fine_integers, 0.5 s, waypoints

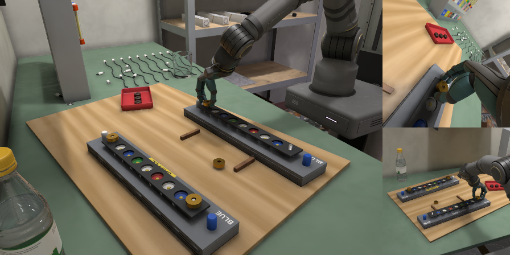R 528 -44 71, 0 0 -100, 11 -99 0, 34, tips 13 16 104, 17 63 105, 3 62 105. Base. Camera 910 654 411, -38 -80 -47, -90 44 -3
52792,-4444,7093,-31325,-1784,-33,3391,1309,1593,10450,1748,6258,10510,297,6231,10526,0,0,0

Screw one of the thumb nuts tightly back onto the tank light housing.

52701,-4148,7022,-26434,-16848,-100,3294,1310,1609,10451,1747,6151,10512,300,6251,10522,-1,-4,0
